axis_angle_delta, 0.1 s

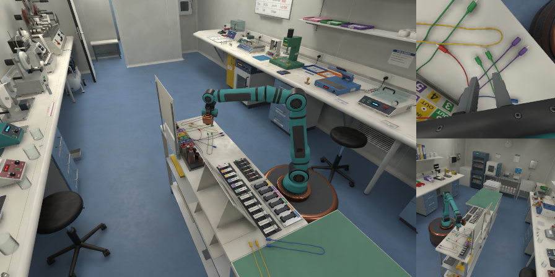R 617 -417 112, -1 -3 -100, -87 50 0, 24. Camera 1104 882 981, -28 -76 -59, -94 35 -1

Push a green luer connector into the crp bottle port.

position: 0.7 -1.0 -2.9; rotation: -0.49 0.23 0.84 16.1
